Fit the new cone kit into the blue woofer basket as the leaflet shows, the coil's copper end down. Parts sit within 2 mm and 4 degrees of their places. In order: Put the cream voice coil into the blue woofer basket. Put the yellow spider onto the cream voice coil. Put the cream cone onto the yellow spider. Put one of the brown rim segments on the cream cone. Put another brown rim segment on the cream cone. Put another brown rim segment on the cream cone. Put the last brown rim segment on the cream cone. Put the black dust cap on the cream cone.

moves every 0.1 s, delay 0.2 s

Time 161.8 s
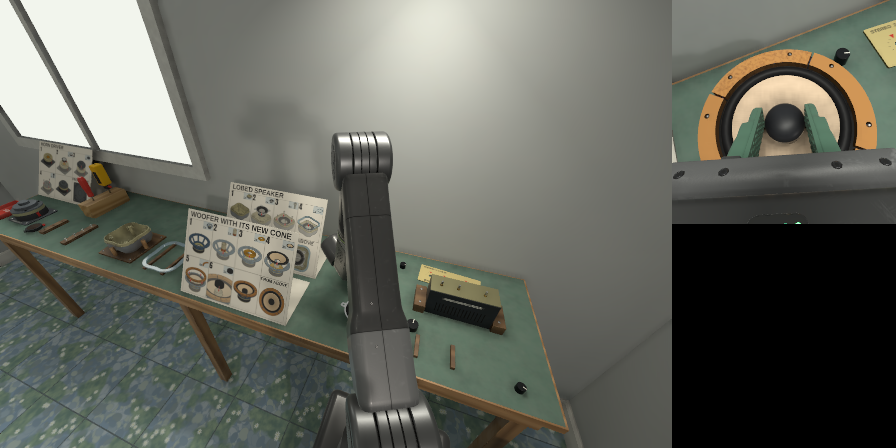C536 R530670431547568557577500436041e513548363

R500504499
R500501499
hold
hold
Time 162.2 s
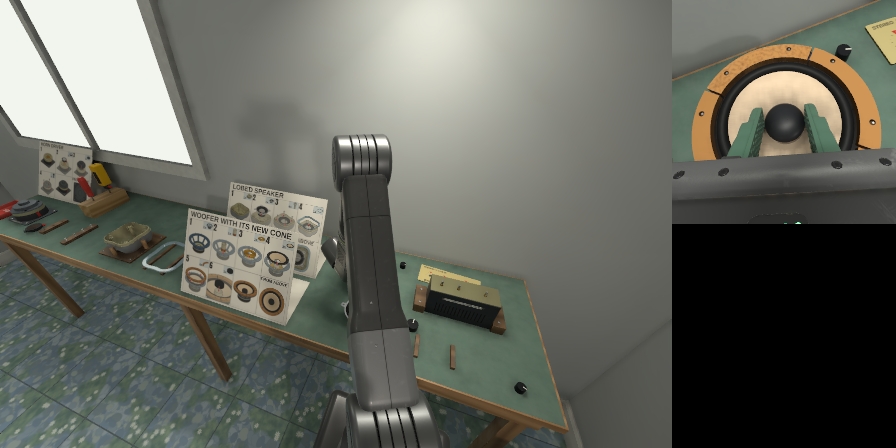C536 R530672431547568556577500436042e513549364

R501499499500500500510
R501499499500500500504
hold
R500499499
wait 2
R500497499
R500486499
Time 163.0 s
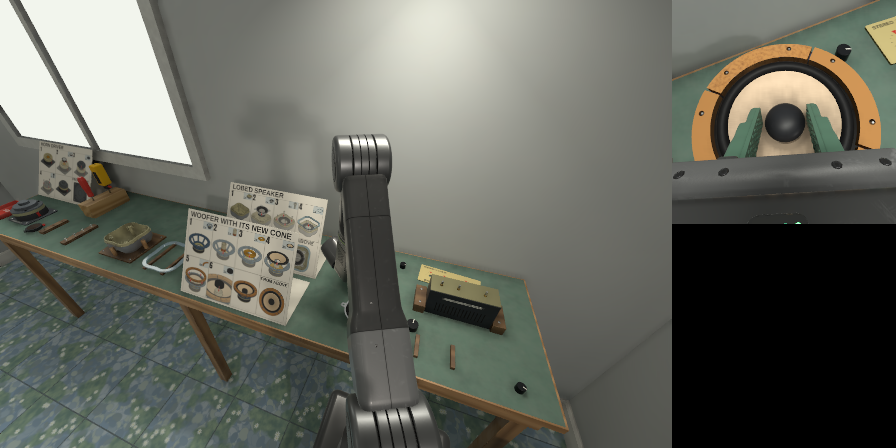C536 R530672431547568556577500436045e513549364

R498474496
R491468486
R483468477501500500500
R479471473
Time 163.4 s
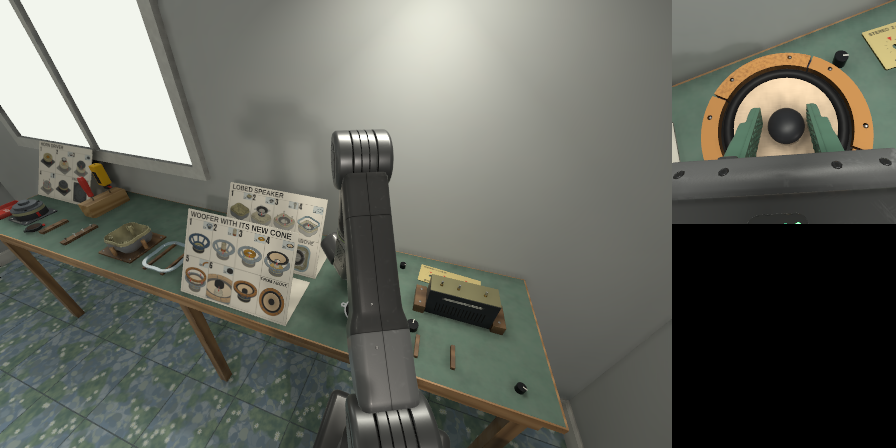C536 R529665430547568556577500436045e511542357

R479477474501500499540
R485484480500500499540
R491490487500500500540
R497495494500500500540
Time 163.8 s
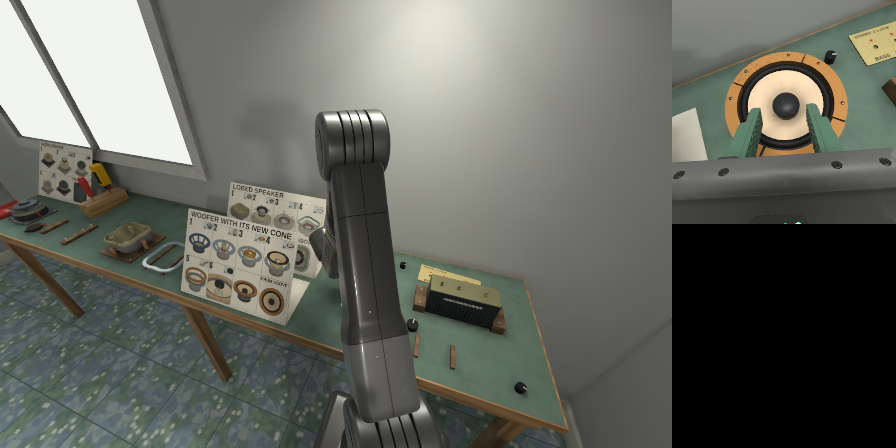C536 R520654419547567558577500437045e505533346

R500498498500500500540
R501500499500501500522
hold
R500499499500500500500
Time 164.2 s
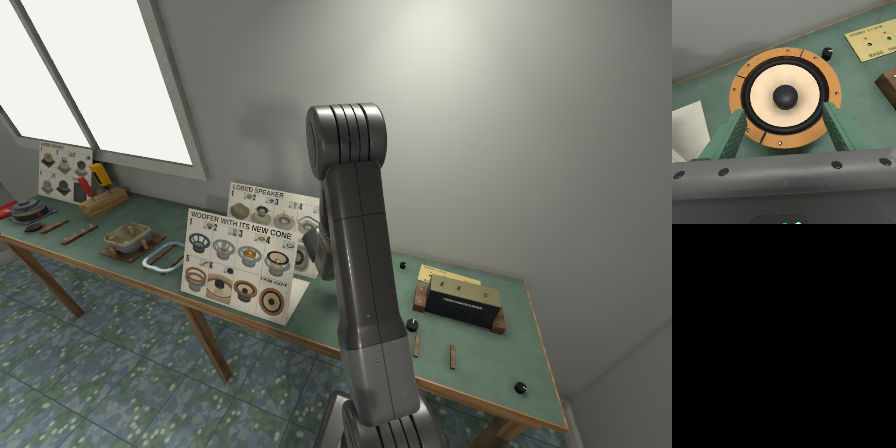C536 R519652417547567557577500437087e505532344

hold
hold
hold
hold
